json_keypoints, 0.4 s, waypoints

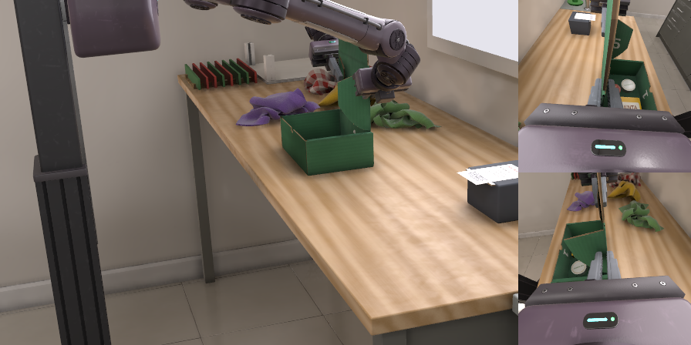R 573 -151 174, 4 88 -47, 100 -5 0, 8. L 579 39 177, -4 -89 -46, -100 4 1, 10. Base. Camera -52 -1795 585, 20 93 -31, 97 -24 -7
{"right": {"points": [568.2, -256.6, 230.1, 559.2, -150.0, 174.0, 587.1, -151.4, 173.8]}, "left": {"points": [583.7, 145.7, 231.8, 564.6, 39.7, 176.7, 594.4, 38.6, 176.5]}, "base": [0.0, 0.0, 0.000]}

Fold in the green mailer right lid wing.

{"right": {"points": [574.3, -235.8, 232.4, 566.5, -128.7, 177.9, 586.5, -129.1, 177.9]}, "left": {"points": [582.8, 133.3, 231.7, 570.8, 26.7, 177.0, 590.9, 26.3, 177.0]}, "base": [0.0, 0.1, 0.001]}
